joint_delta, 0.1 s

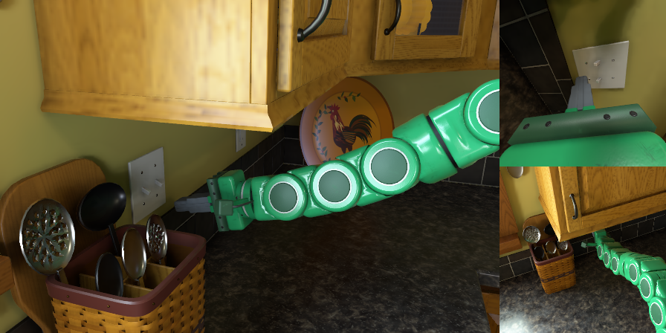R joints -4 13 8 22 2 -7 76, 965 -61 216, 97 -7 -24, 24 -2 97, 0. Camera 599 623 532, 32 -90 -30, -94 -33 1

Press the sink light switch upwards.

R485512506484490509506501
